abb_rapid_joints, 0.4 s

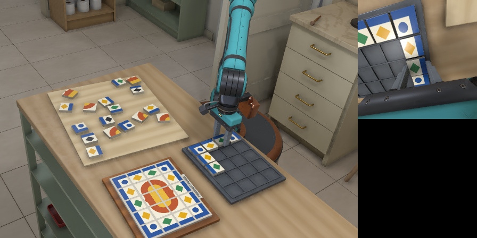R joints -36 2 105 -1 73 -131, 552 337 898, 0 0 -100, -21 -98 0, 44. Camera 1524 989 1824, -60 -53 -60, -71 70 9
MoveAbsJ [-36.1,2.2,105.0,-0.9,73.4,-131.4], vmax, fine, tool0;
g_MoveTo 43.9;

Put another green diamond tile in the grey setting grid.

MoveAbsJ [-36.0,2.2,105.5,-0.9,72.8,-131.4], vmax, fine, tool0;
g_MoveTo 34.9;
